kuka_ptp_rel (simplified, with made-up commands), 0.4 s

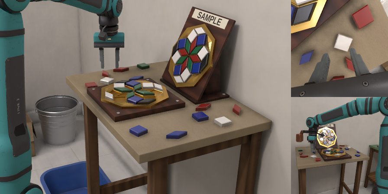R joints -38 1 108 0 71 -26, 524 365 69, 0 -1 -100, -90 43 0, 43. Camera -67 -995 579, 44 80 -40, 88 -48 1

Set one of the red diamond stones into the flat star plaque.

PTP_REL {A1 -2.26, A2 3.13, A3 -2.25, A4 0.09, A5 -1.08, A6 2.76}
